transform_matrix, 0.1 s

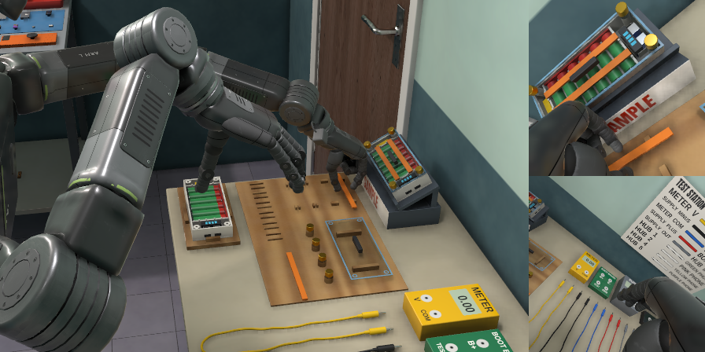R 435 -229 357, 0 0 -100, 100 0 0, 96, tips 15 -12 123, 21 106 124, 4 106 125, -13 107 122, -28 104 102. L 727 250 22, 0 0 -100, -100 0 0, 9, tips 15 -30 125, 15 -64 125, 6 -44 75, -10 -40 66, -21 -39 59. Base. Camera 300 -1028 856, 16 84 -52, 98 -19 0
right matrix: 0.000 1.000 0.000 0.435 1.000 0.000 0.001 -0.229 0.001 0.000 -1.000 0.357; gripper: 0.096; thumb: 0.015 -0.012 0.123; index: 0.021 0.106 0.124; middle: 0.004 0.106 0.125; ring: -0.013 0.107 0.122; little: -0.028 0.104 0.102
left matrix: -0.003 -1.000 0.000 0.727 -1.000 0.003 0.000 0.250 0.000 0.000 -1.000 0.022; gripper: 0.009; thumb: 0.015 -0.030 0.125; index: 0.015 -0.064 0.125; middle: 0.006 -0.044 0.075; ring: -0.010 -0.040 0.066; little: -0.021 -0.039 0.059
base: 0.000 0.000 0.000

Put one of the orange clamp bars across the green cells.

right matrix: -0.001 1.000 0.000 0.435 1.000 0.001 0.001 -0.229 0.001 0.000 -1.000 0.358
left matrix: -0.003 -1.000 0.006 0.728 -1.000 0.003 0.000 0.250 0.000 -0.006 -1.000 0.015; gripper: 0.010; thumb: 0.015 -0.029 0.125; index: 0.016 -0.064 0.126; ring: -0.010 -0.040 0.067; little: -0.021 -0.039 0.060
